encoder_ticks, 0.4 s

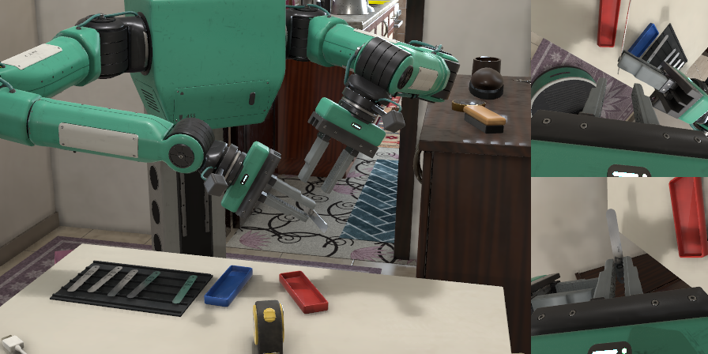R joints 80 49 -91 101 -89 22 -109, 682 -101 127, 47 74 -49, -14 -48 -87, 12. L joints 82 13 -72 70 -80 83 -136, 664 -67 165, -14 -48 -87, -15 -85 50, 36. Torso joints 561. Camera 1596 -636 514, -85 43 -30, 46 89 -1
2962,2601,1009,3203,1037,2300,810,12,2980,2191,1223,2841,1141,2988,504,36,561

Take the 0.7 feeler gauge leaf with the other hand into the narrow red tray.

2963,2602,1009,3206,1032,2301,816,8,2980,2193,1223,2844,1140,2988,505,36,561
